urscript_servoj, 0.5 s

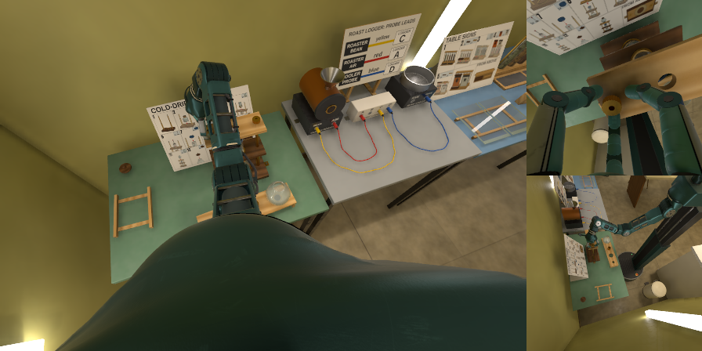R joints 2 42 78 27 -89 142, 628 32 1053, 0 0 -100, -73 -68 0, 38, tips 0 -26 153, 22 13 153, -26 15 153. Torso joints 785. Base. Camera 92 -16 1661, 46 -12 -88, -25 -97 0
servoj([0.0339, 0.7253, 1.3542, 0.4738, -1.5517, 2.4765])
rq_move(189)
set_thumb([0.000, -0.026, 0.153])
set_index([0.022, 0.013, 0.153])
set_middle([-0.026, 0.015, 0.153])
set_torso([0.785])
set_base([0.000, 0.000, 0.0000])

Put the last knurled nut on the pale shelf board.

servoj([0.0327, 0.7487, 1.2955, 0.2848, -1.4012, 2.7466])
rq_move(66)
set_thumb([0.000, -0.060, 0.153])
set_index([0.053, 0.031, 0.153])
set_middle([-0.065, 0.038, 0.149])
set_base([0.000, 0.000, -0.0001])
